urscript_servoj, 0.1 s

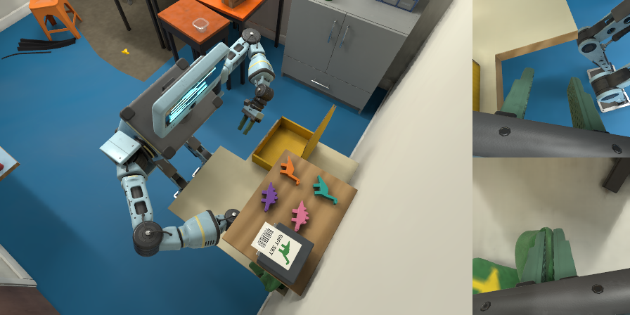R joints 133 37 -112 97 -9 -61 -104, 756 -191 920, 100 1 2, 0 -80 60, 7. L joints 120 97 -97 143 -52 51 -94, 298 219 815, -5 -80 -60, -88 32 -35, 40. Torso joints 255. Base. Camera 742 -372 1936, -30 35 -89, 80 60 -3
servoj([2.3195, 0.6384, -1.9601, 1.6978, -0.1598, -1.0603, -1.8220]) # right
rq_move(238) # right
servoj([2.1029, 1.6928, -1.6944, 2.4990, -0.9025, 0.8895, -1.6327]) # left
rq_move(162) # left
set_torso([0.255])
set_base([0.000, 0.000, 0.0000])

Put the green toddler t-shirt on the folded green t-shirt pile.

servoj([2.3153, 0.6119, -1.9692, 1.6908, -0.1412, -1.0736, -1.8507]) # right
rq_move(243) # right
